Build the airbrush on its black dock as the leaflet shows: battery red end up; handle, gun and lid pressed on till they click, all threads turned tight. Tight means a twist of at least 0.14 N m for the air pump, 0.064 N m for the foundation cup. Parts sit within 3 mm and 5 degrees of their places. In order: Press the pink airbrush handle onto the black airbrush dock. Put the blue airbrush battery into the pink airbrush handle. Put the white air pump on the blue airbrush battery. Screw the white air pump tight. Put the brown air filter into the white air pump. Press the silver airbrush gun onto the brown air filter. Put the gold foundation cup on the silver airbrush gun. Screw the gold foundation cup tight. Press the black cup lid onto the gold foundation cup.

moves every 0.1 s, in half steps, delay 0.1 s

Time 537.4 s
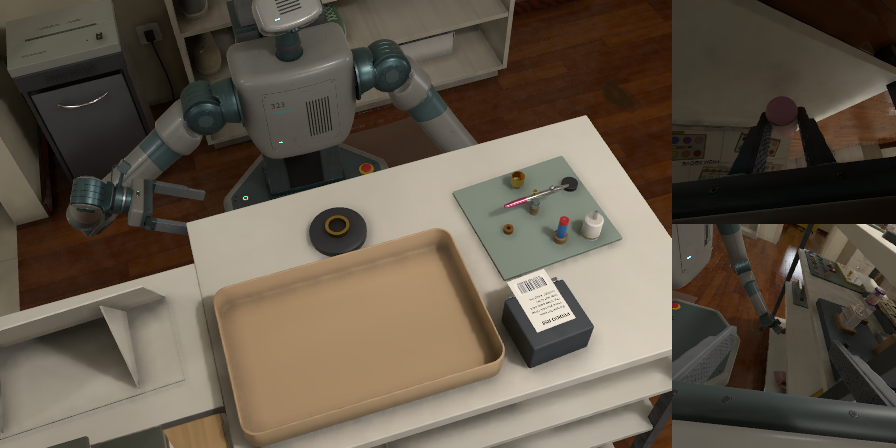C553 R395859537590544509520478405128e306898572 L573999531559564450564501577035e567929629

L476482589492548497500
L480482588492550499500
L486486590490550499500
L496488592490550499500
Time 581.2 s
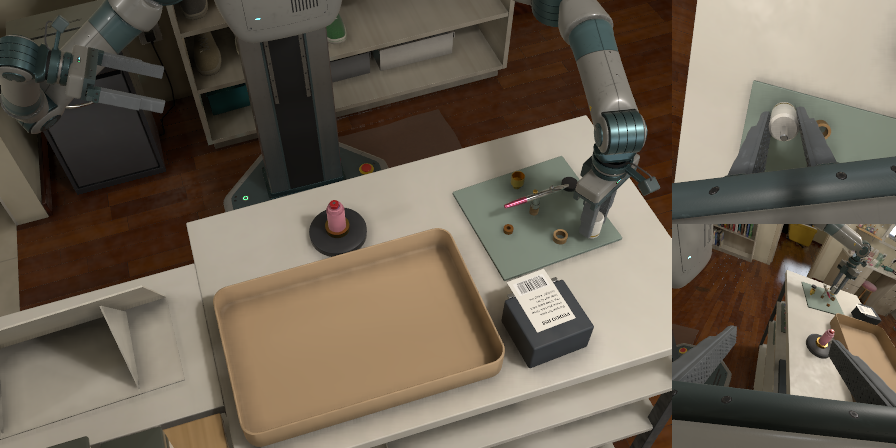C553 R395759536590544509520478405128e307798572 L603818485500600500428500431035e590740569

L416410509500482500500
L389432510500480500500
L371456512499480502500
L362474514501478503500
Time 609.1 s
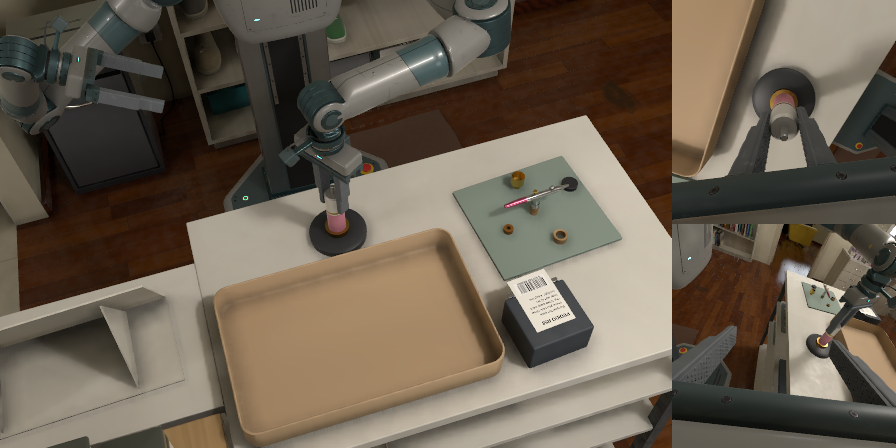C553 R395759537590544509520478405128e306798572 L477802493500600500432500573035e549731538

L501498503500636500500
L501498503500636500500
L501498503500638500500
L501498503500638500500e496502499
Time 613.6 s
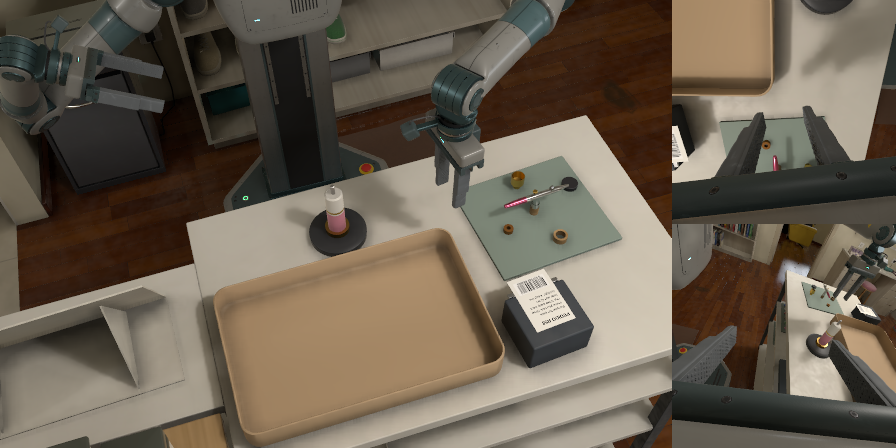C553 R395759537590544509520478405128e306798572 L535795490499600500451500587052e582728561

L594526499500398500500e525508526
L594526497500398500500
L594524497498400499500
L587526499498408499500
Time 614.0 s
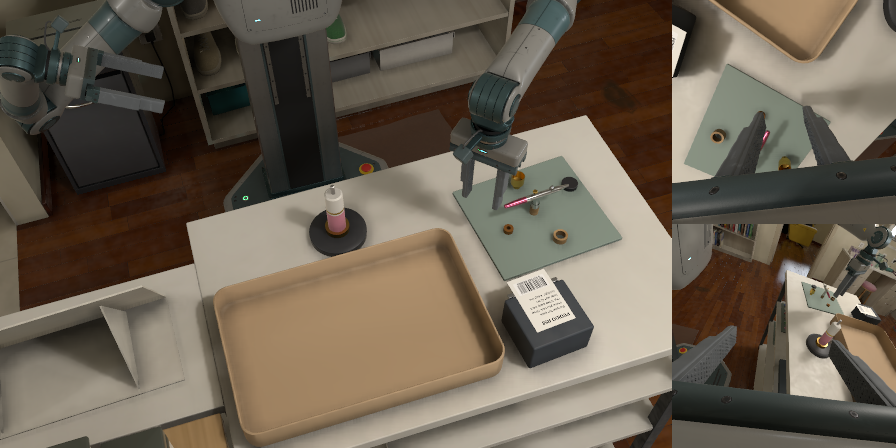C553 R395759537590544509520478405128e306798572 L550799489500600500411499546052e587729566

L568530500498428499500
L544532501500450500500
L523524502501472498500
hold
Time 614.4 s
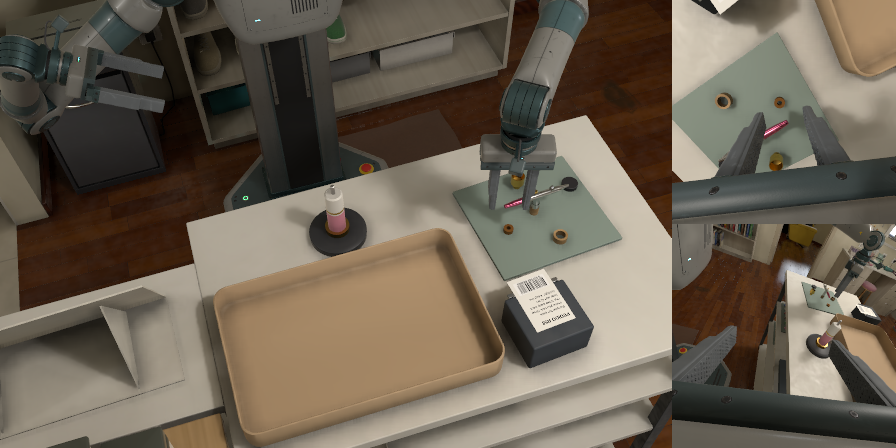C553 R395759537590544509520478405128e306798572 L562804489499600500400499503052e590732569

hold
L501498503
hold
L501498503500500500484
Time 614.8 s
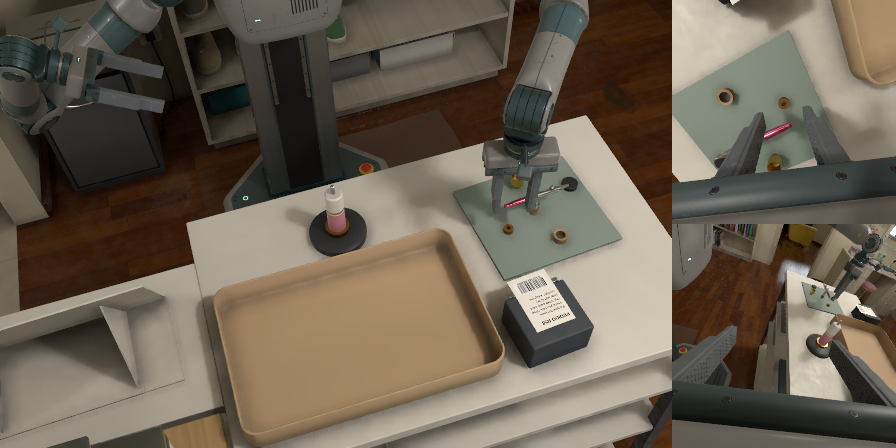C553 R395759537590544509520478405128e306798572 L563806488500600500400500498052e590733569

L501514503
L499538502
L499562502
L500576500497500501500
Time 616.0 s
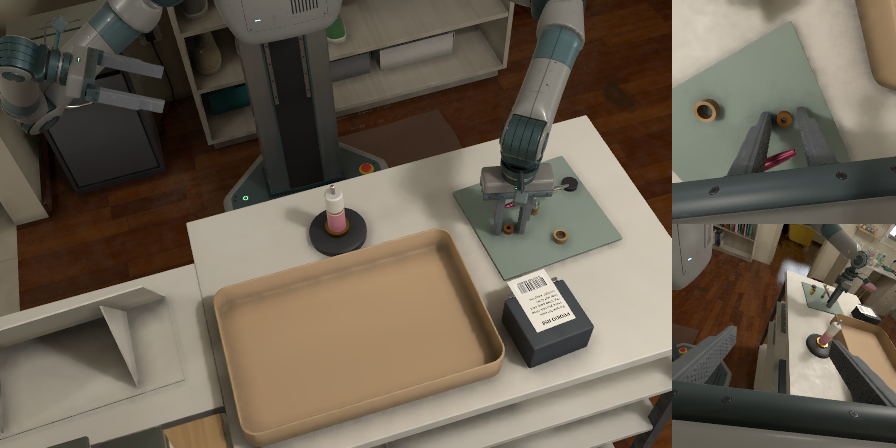C553 R395759537590544509520478405128e306798572 L564824488500600500400500498036e590742569

hold
hold
hold
L499492502
L501466496500502500500
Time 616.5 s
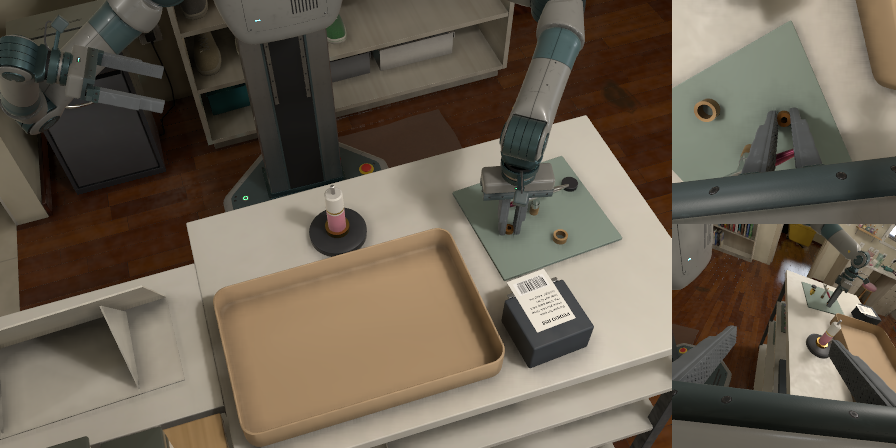C553 R395759537590544509520478405128e306798572 L564824488500600500400500498018e590742569

L498436493500504500500
L477410494500508500500e489452490
L449402501500512500500
L413412506500514500500
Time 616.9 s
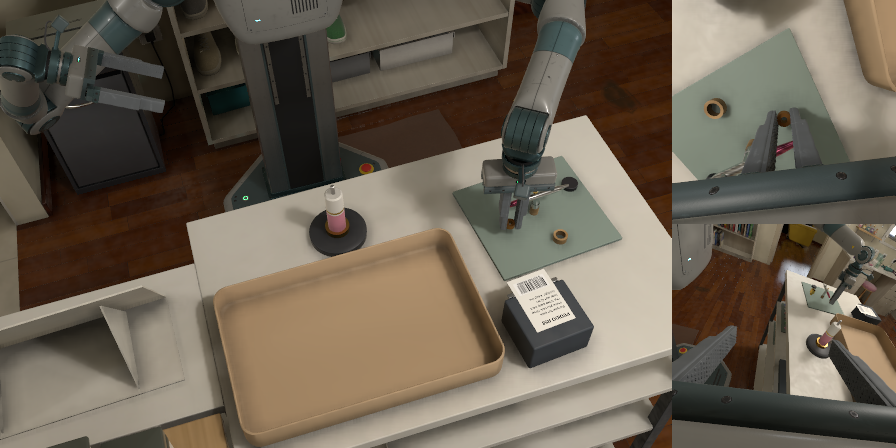C553 R395759537590544509520478405128e306798572 L563816487500600500400500499018e589738568

L386430511500516500500
L369446512502516501500
L364452512502518501500
L363454512502518501500
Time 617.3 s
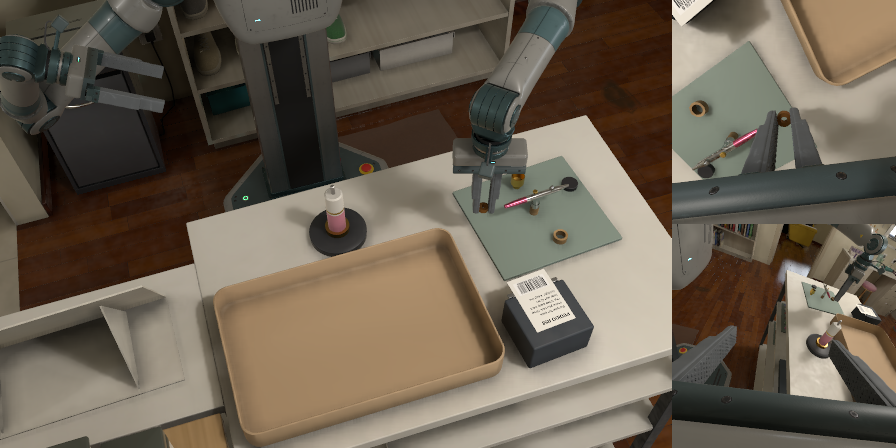C553 R395759537590544509520478405128e306798572 L547804488500600499400500508018e585731564

L364454512500518500500
L364454514499516502500e440468452
L364454514499516502500
L364454514499516502500
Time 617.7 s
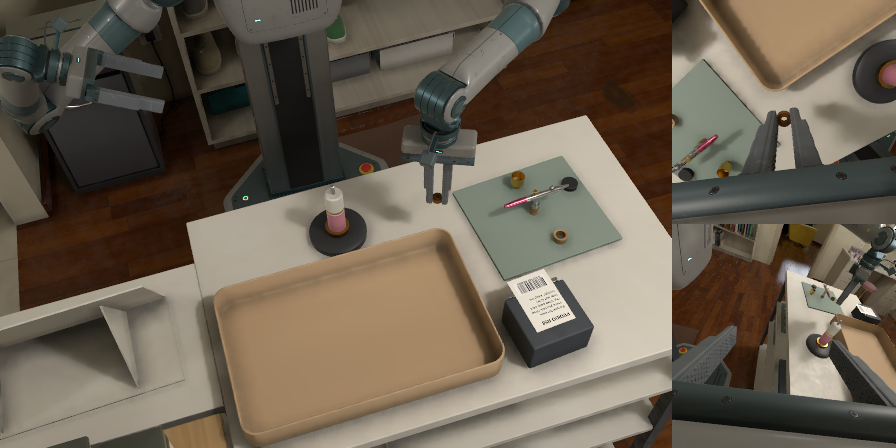C553 R395759537590544509520478405128e306798572 L524796489500600500402500518018e577726557

L363454512500516500500
L364456512500518500500
L364454512500518500500
L366454513501518503500
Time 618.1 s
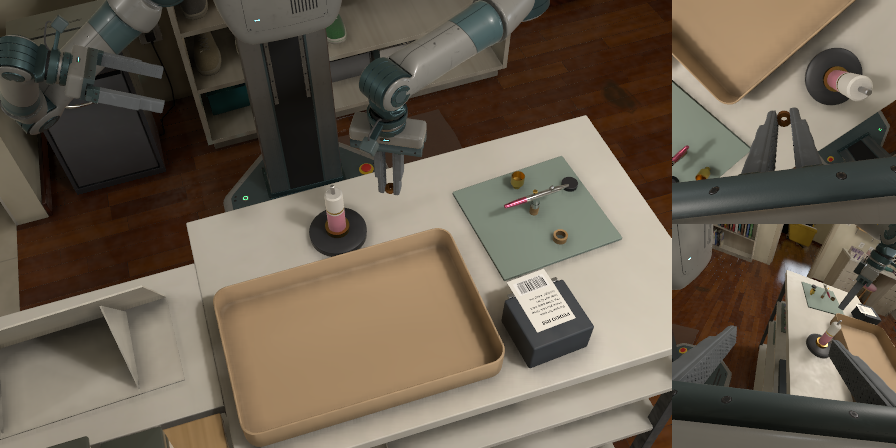C553 R395759537590544509520478405128e306798572 L502789491500600499404500527018e565721549

L375462514501516503500
L403484511
L436506507500506500500
L468512506
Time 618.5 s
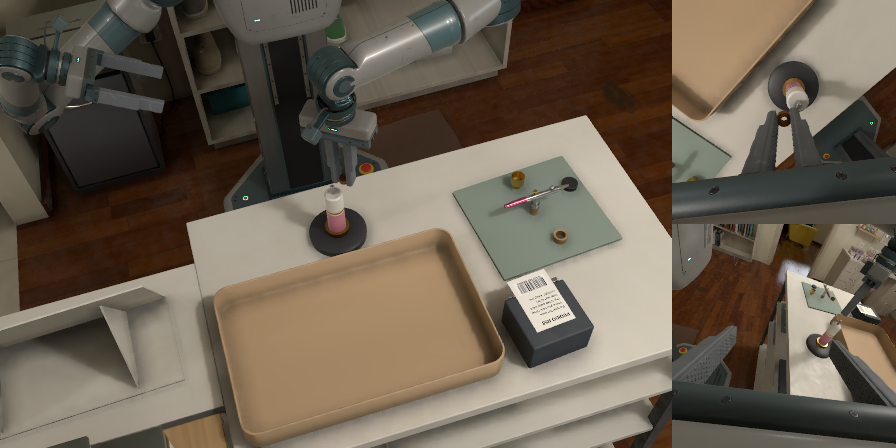C553 R395759537590544509520478405128e306798572 L481783493500600500407500536018e551717542

hold
L497502503499502502500
hold
hold
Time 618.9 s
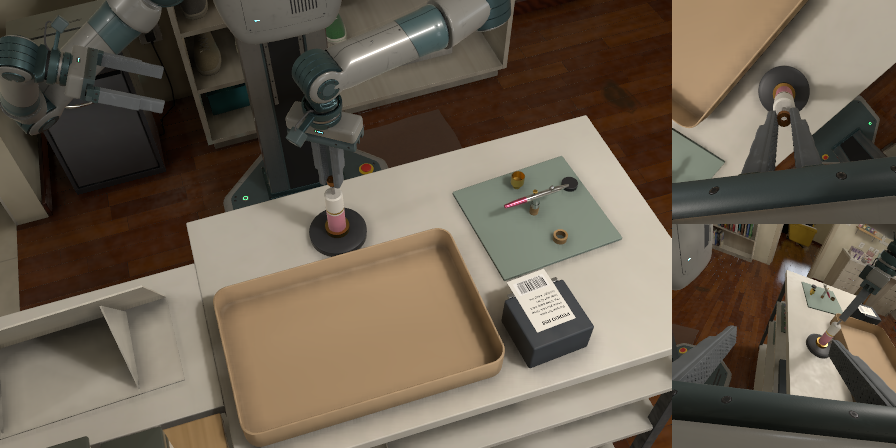C553 R395759537590544509520478405128e306798571 L477785493500600500407500537018e548718540

hold
L501502503
L502504501
L502508501
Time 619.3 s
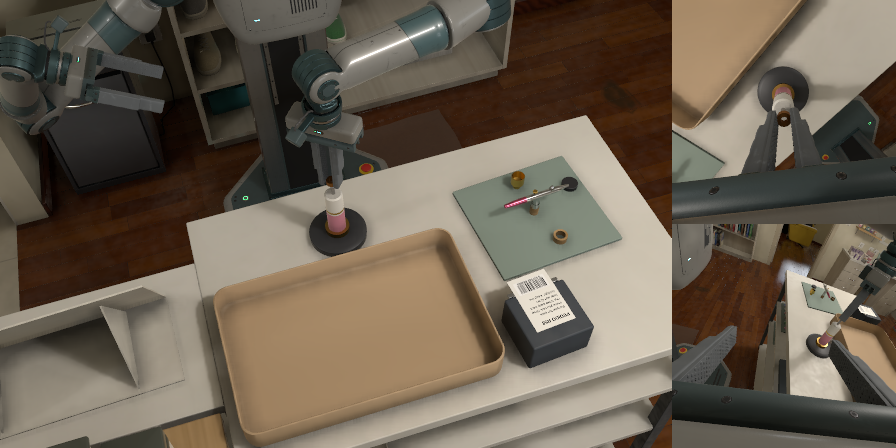C553 R395759537590544509520478405128e306798572 L476785493499600500407499537018e548718540

L502510501
L501514503
L501514503
L503514503
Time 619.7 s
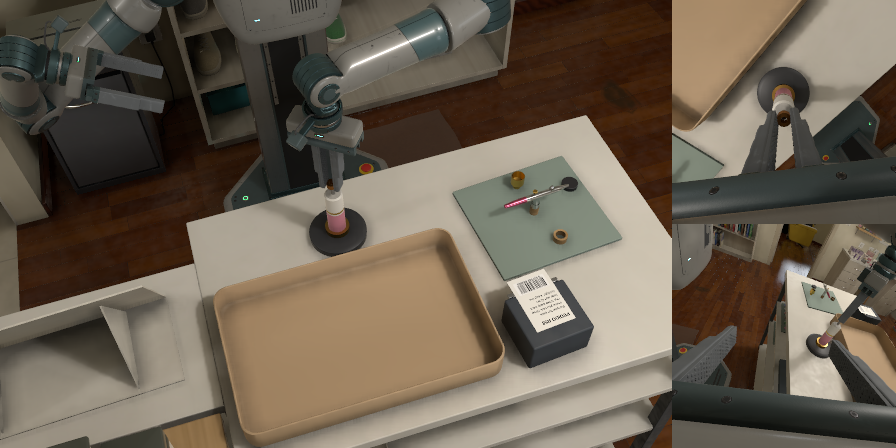C553 R395759537590544509520478405128e306798572 L476787493499600500407499537018e548719540

L503514503
L503512503
L501512503
L501512503
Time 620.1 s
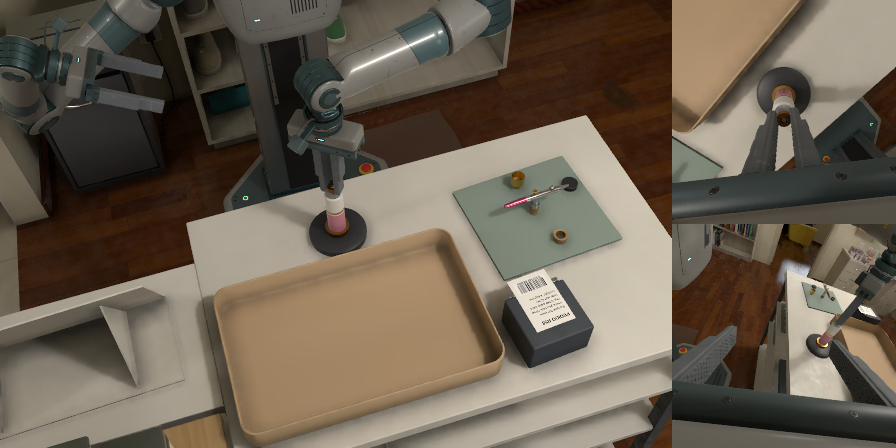C553 R395759537590544509520478405128e306798572 L477790493499600500407500537018e548721540

L501514503
L501514503
L501514503
L501510503
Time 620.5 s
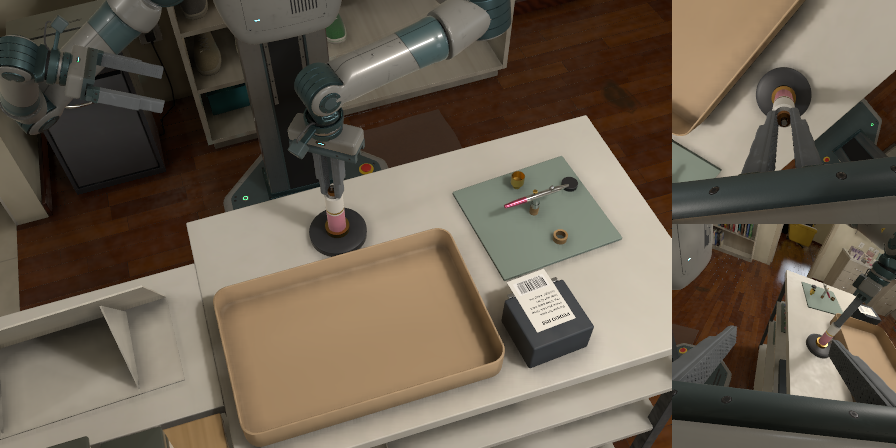C553 R395759537590544509520478405128e306798572 L477792493500600500407500537018e548722539

hold
hold
L501498503
hold
hold
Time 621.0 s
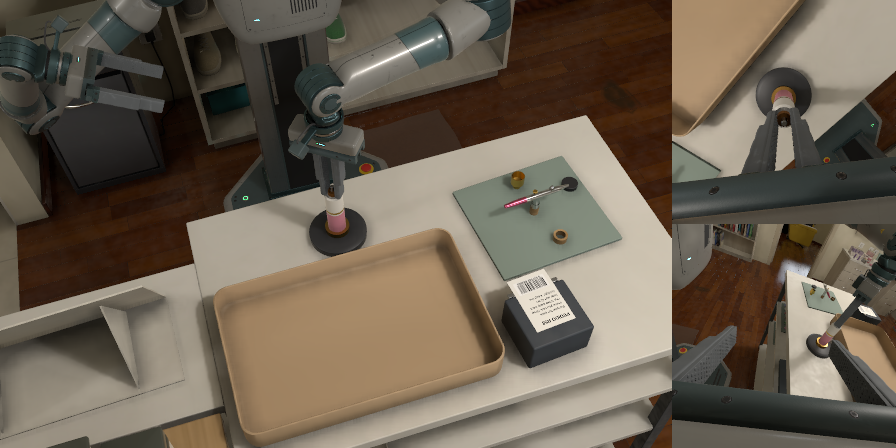C553 R395759537590544509520478405128e306798572 L477793493499600500407500537018e548723539

hold
hold
L501498503500500500518
hold
hold
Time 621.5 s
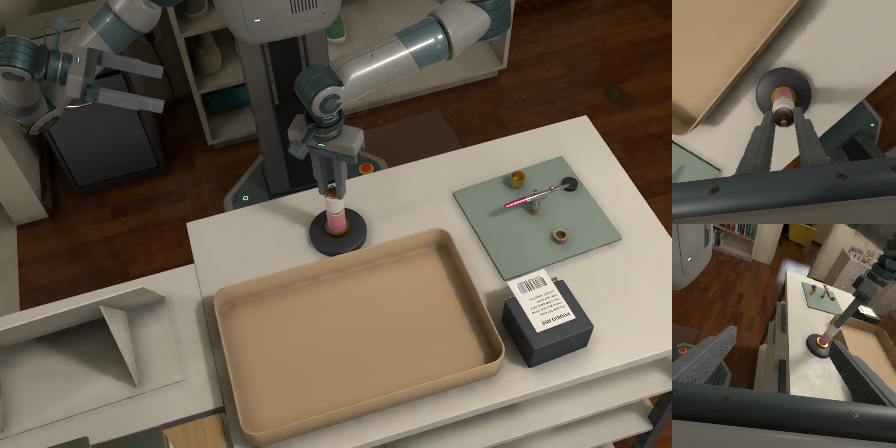C553 R395759537590544509520478405128e306798572 L476793493499600500407500537036e548723539

hold
L503488503
L506464502497504501500
L524444504496510501500
L559442508493518502500
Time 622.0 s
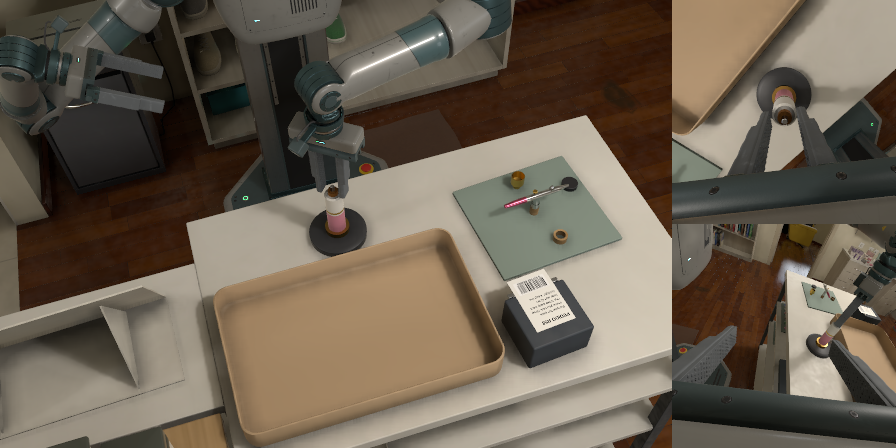C553 R395759536590544509520478405128e306798572 L477790493499600499408500538036e548722540

L594458509492524504500
L621484510492530506500
L632506510492530506500
L636520511492532506500
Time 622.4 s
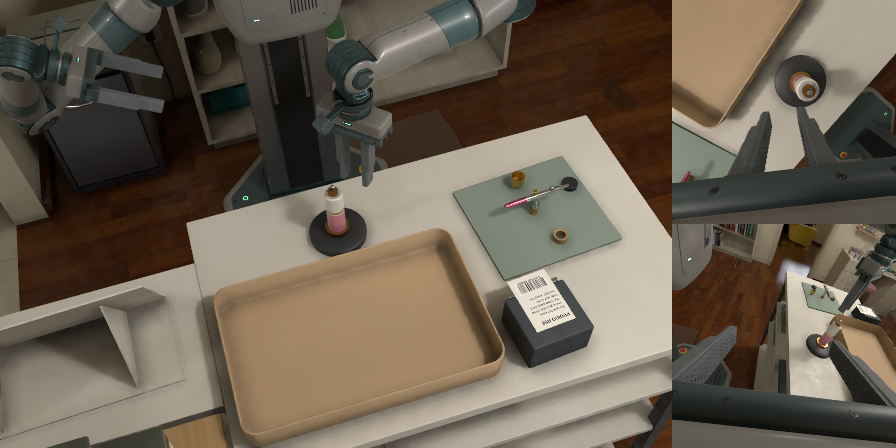C553 R395759537590544509520478405128e306798572 L491784494497600495414500551036e560719546

L636522511492532506500
L636522511492532506500e600534579
L638524512492530506500e591532580
L638524512492530506500
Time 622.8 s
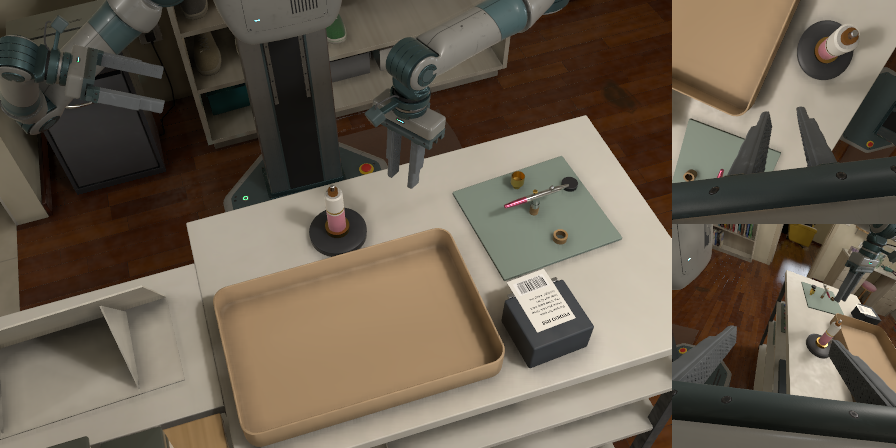C553 R395759537590543509520478405128e306798572 L514788495492599491424500565036e578725558

L637524514494530506500
L635524513494530506500
L635524513494530506500
L635524513493532508500
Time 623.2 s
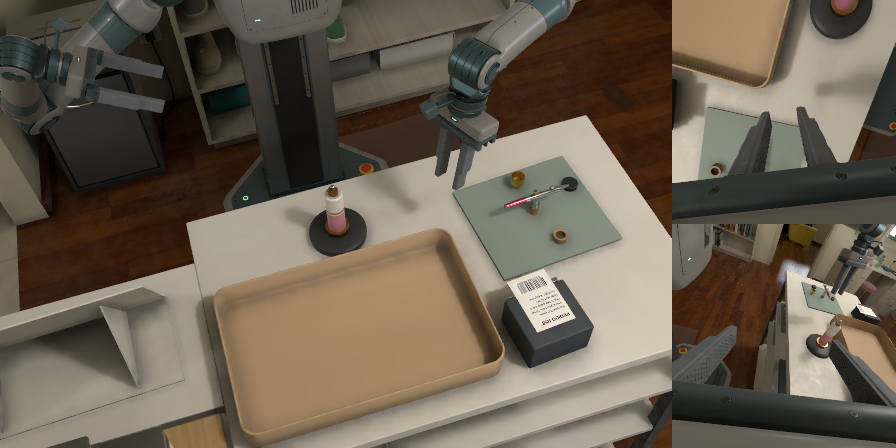C553 R395759537590544509520478405128e306798572 L536792496487599489437500577036e592731572

L637524514493532508500
L637524514495532509500e538526562
L635522513495530509500e529518550
L631522512495530507500
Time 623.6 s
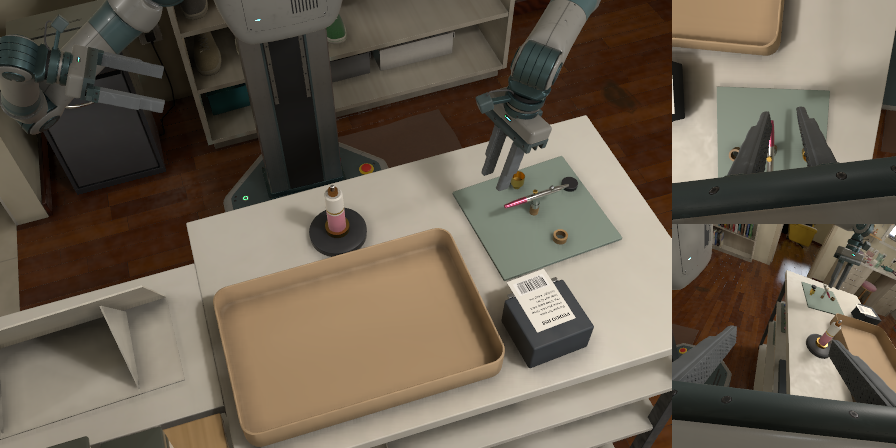C553 R395759537590544509520478405128e306798572 L558796498480597489452500588036e600736584

L614526512495526507500
L585530511496520505500
L552530508497512503500
L526520505
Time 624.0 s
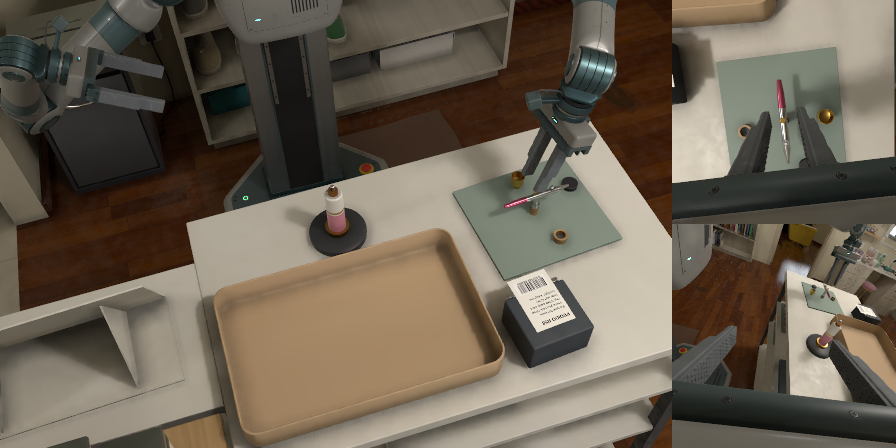C553 R395759537590544509520478405128e306798572 L576801500474596490464500593036e603739590

hold
hold
hold
hold
hold
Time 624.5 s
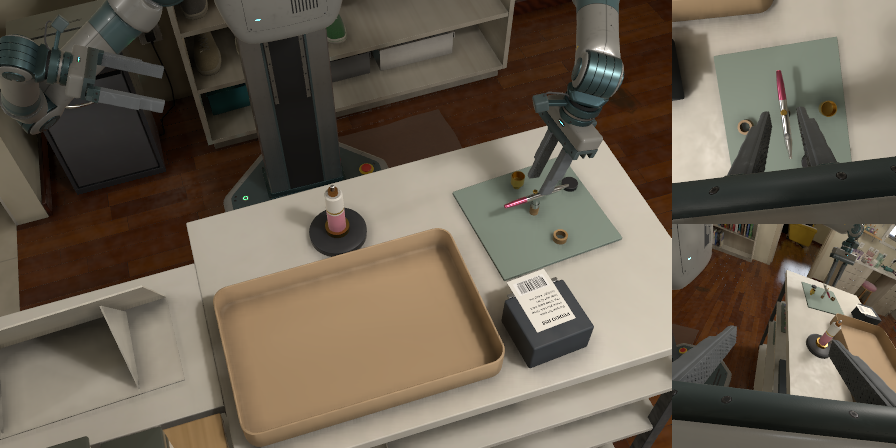C553 R395759537590544509520478405128e306798572 L578803500474596490466500594036e604741591

hold
L497500501
hold
hold
L499498502
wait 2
L501520503500500500494
L501544503
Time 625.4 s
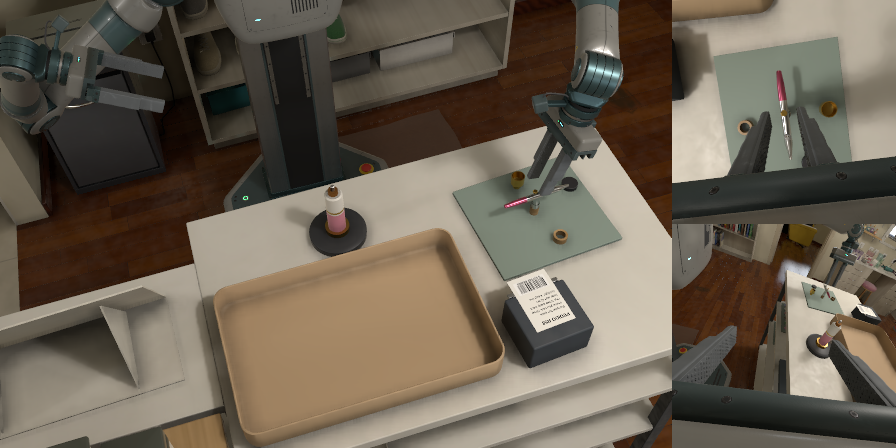C553 R395759537590544509520478405128e306798572 L578803500474596490466500594036e604741591

L501558504500498500500
L501554504
L501536504500498500500
L499518502
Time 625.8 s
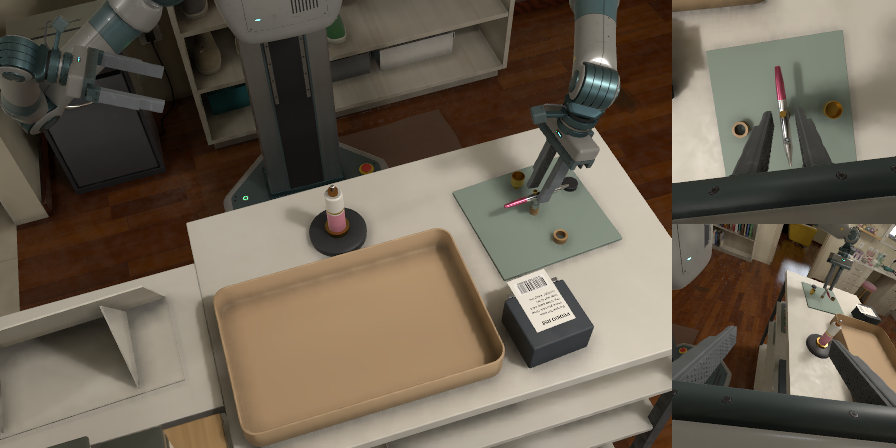C553 R395759537590544509520478405128e306798572 L578811500474596490465500594030e604744591

hold
hold
hold
hold
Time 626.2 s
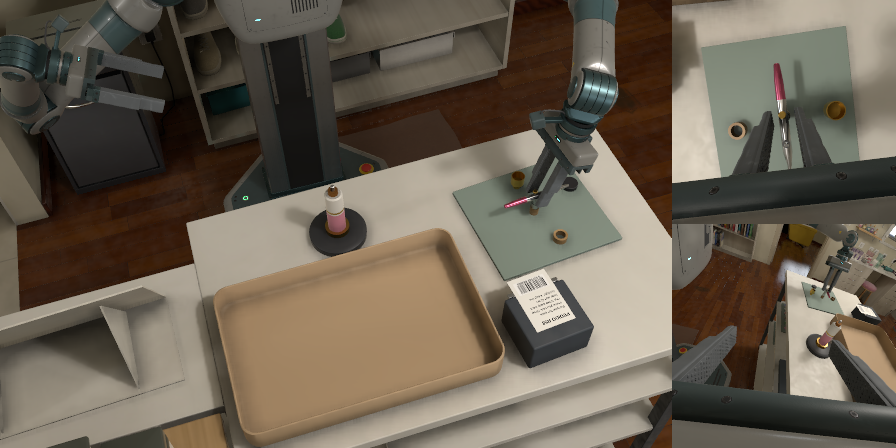C553 R395759537590544509520478405128e306798572 L578813500474596490465500594030e604745591

L501498503500500500470
hold
hold
hold
L497482503
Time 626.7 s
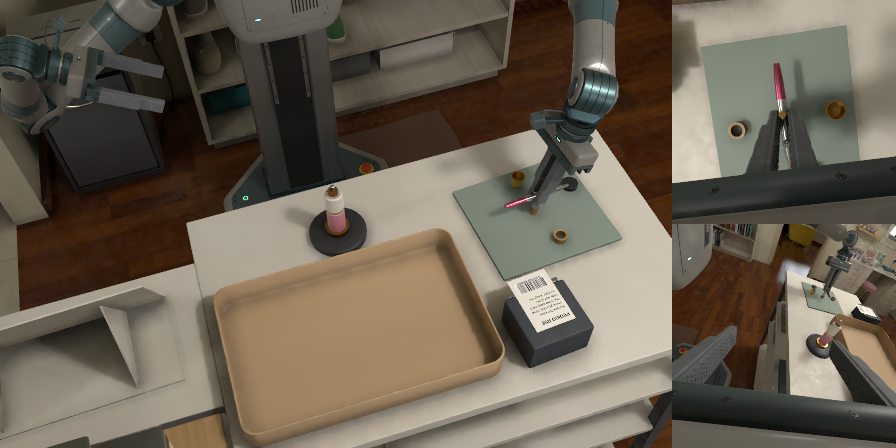C553 R395759537590544509520478405128e306798572 L578813500474596490465500594012e604745591

L493456502500498500500
L468436500500494500500
L431430497500490500500
L396438496500486500500
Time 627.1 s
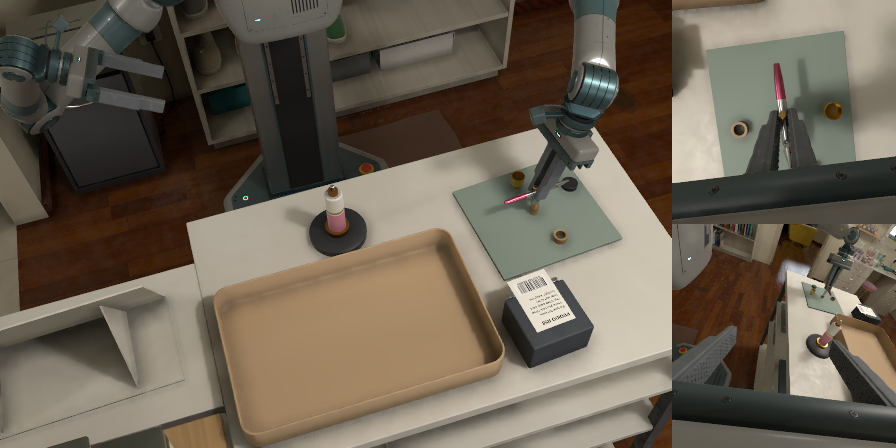C553 R396759537590544509520478405128e306798572 L577808500474596490464500593012e604743591

L377448493500484500500e484474467
L369454493500482500500e478472459
L365458493499482502500e475470455
L365460493499482502500e471476450
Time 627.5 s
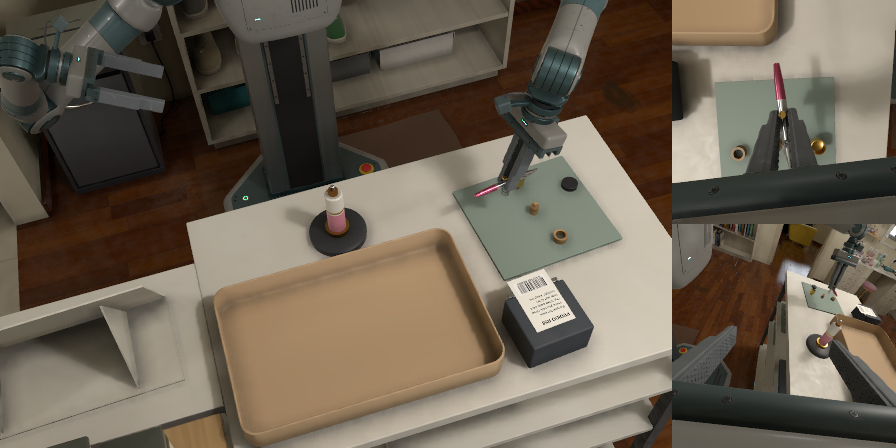C553 R395759537590544509520478405128e306798572 L559799498476596488456500590012e602739587

L365458493499482502500e463476441
L367458494499482502500e462474440
L367458494500482500500
L367458494500484500500
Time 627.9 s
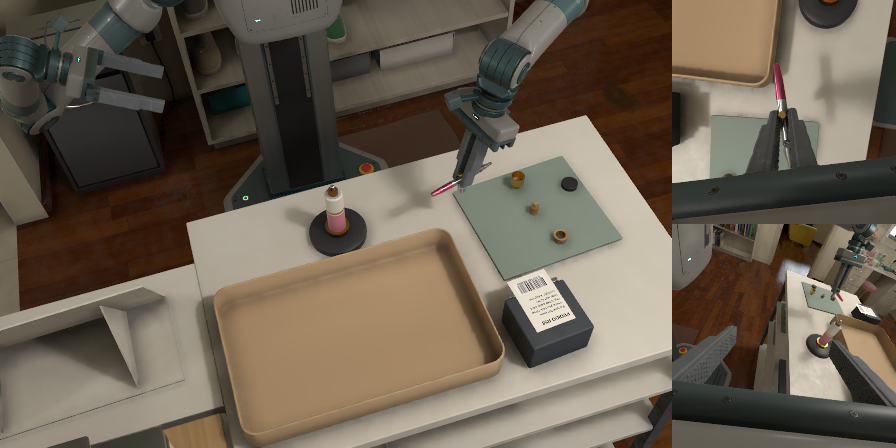C553 R395759537590544509520478405128e306798571 L537793497477596485446500584012e597734579

L366460496500484500500
L367460494499482502500
L367458494499482502500
L367458494499482502500e422462426
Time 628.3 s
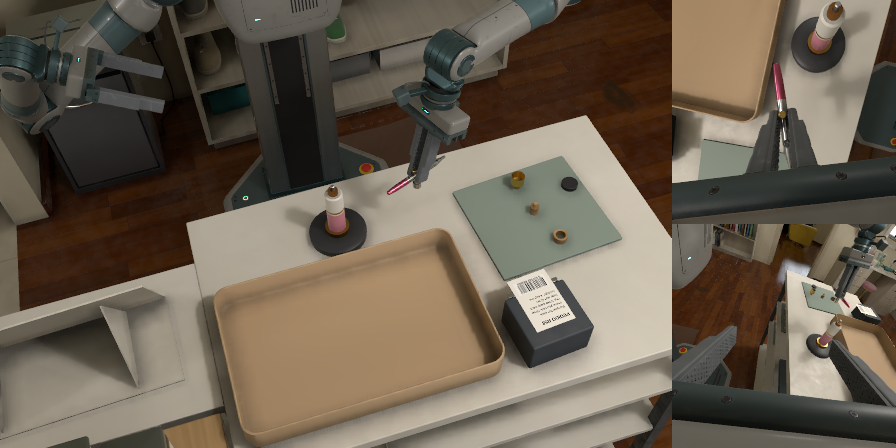C553 R395759537590544509520478405128e306798572 L515787495479596483438500579012e588729568

L367458494500482500500e415454428
L369460495500482500500
L370462495500484500500
L389474495499486502500
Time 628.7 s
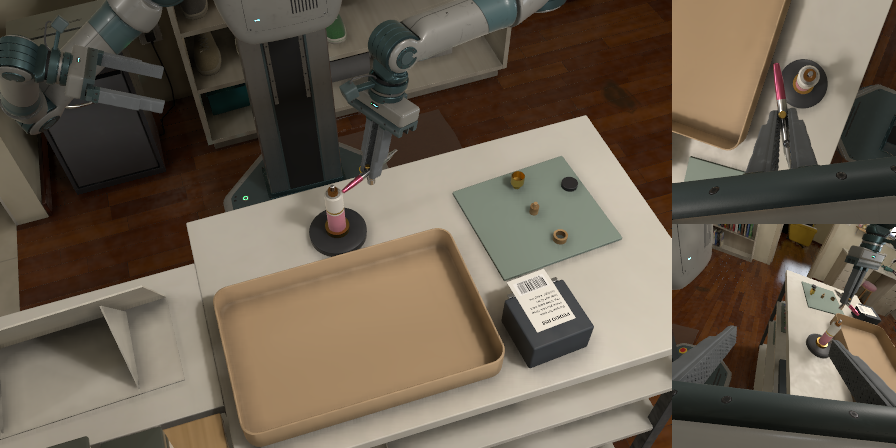C553 R395759537590544509520478405128e306798572 L493780494481596481431500572012e575722556

L420496498499490502500
L453512501
hold
hold
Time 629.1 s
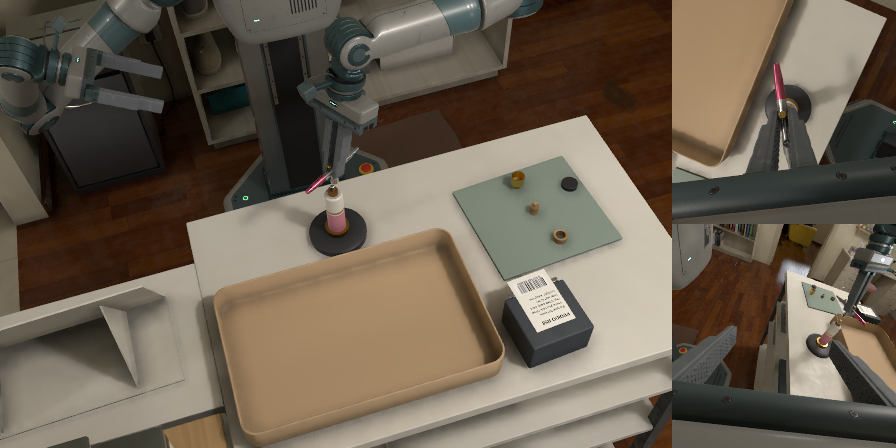C553 R395759537590544509520478405128e306798572 L477778493482596480426500567012e564719548

hold
hold
hold
hold
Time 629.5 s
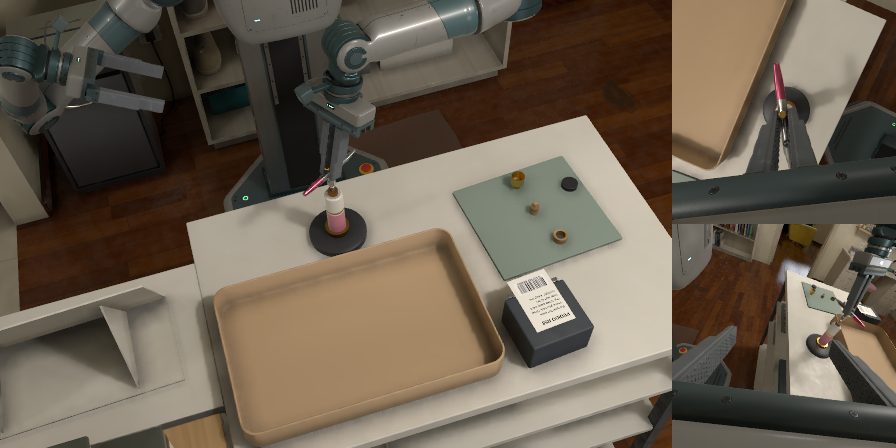C553 R395759537590544509520478405128e306798572 L476779493482596480426500567012e563720548

hold
L503498503
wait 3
L503500503
L503504503
L501508503497498501500
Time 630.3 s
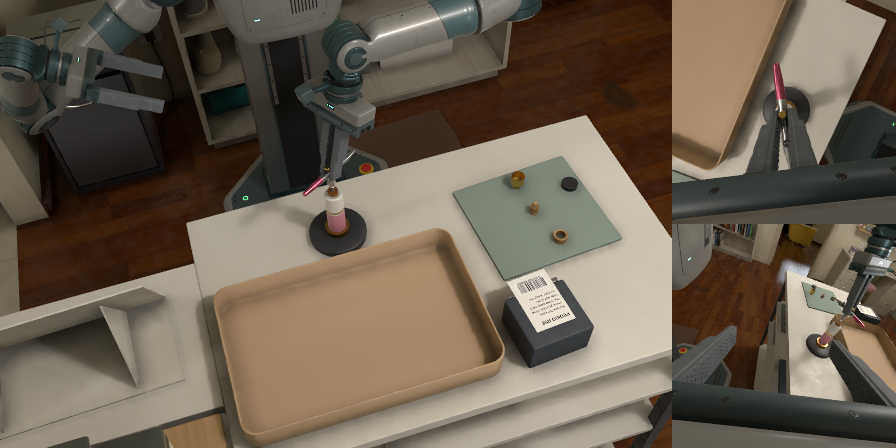C553 R395759537590544509520478405128e306798572 L476780493482596480426500567012e563720548

L501510503
L501512503
L504512501500500500500
L503512503
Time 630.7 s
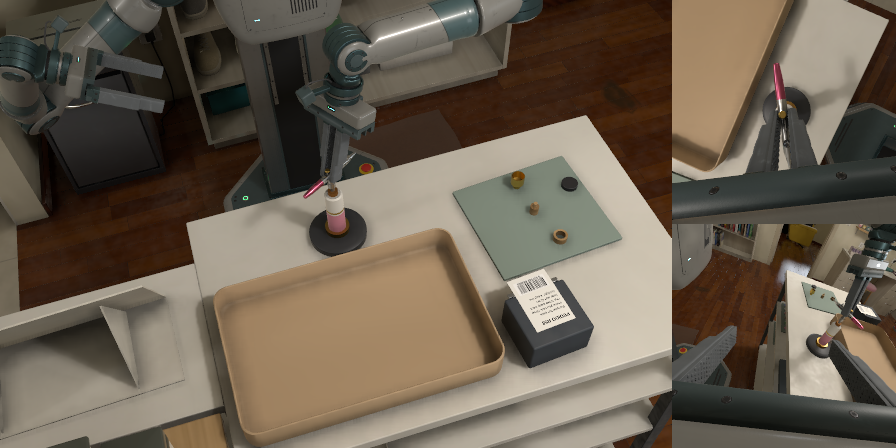C553 R395759537590544509520478405128e306798572 L476782493481596479425500567012e564721548

L501512503
L501514503
L501514503
L501510503
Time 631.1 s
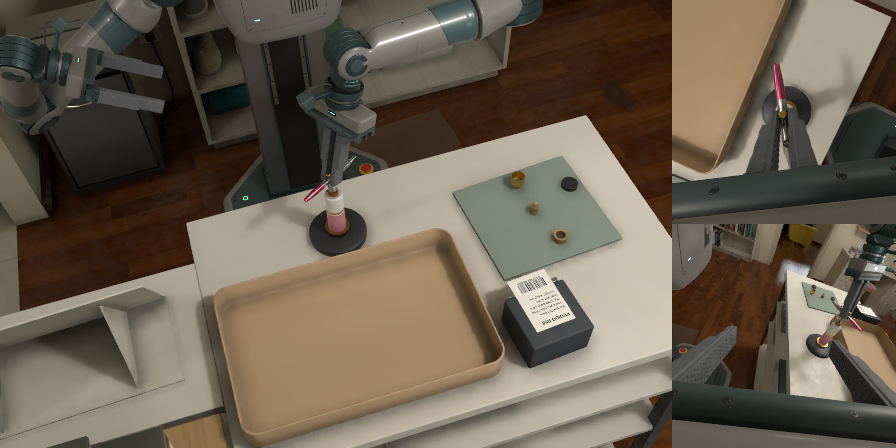C553 R395759537590544509520478405128e306798572 L476784493481596479425500567012e564722548

hold
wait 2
L501512503
L501516503
L501522503
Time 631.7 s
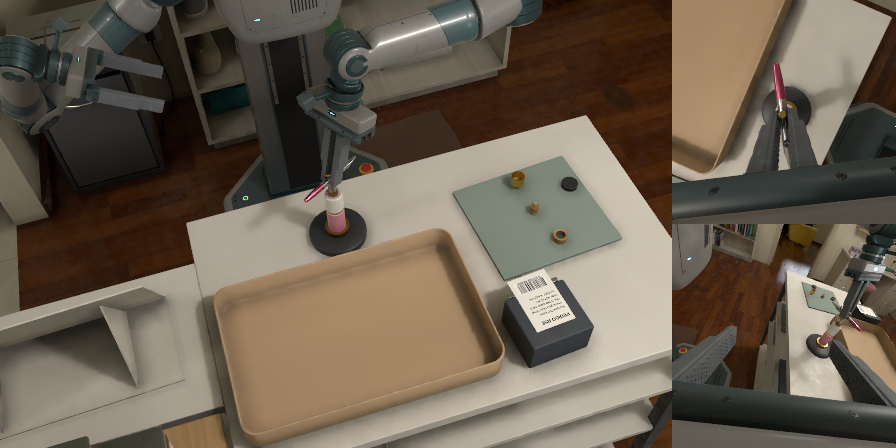C553 R395759537590544509520478405128e306798572 L476784493481596479425500567012e564723548

L501526503
L501530503
L501534503
L501538503
